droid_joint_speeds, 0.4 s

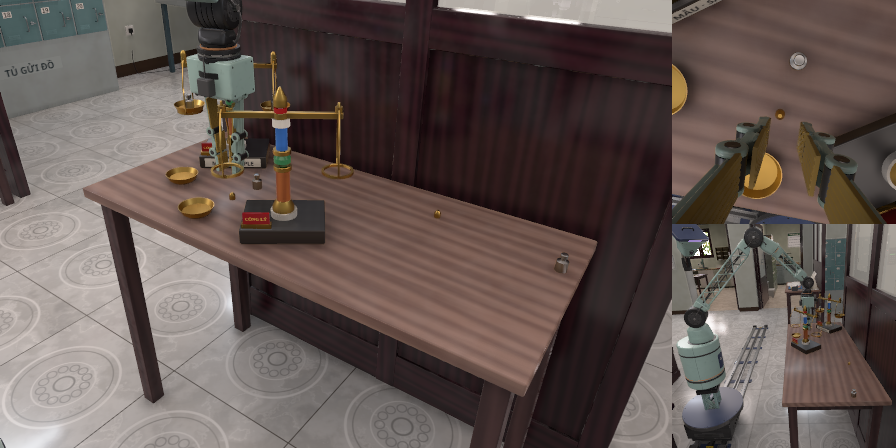R joints -4 40 97 -1 43 9, 835 61 862, 0 -1 -100, -8 -100 1, 34. Torso joints 11. Base. Camera -106 -638 1365, 79 35 -50, 42 -91 2

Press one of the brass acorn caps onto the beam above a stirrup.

[-0.02, 0.13, -0.02, -0.01, -0.10, 0.17, 0.81, 0.000, 0.000, 0.000, 0.000]
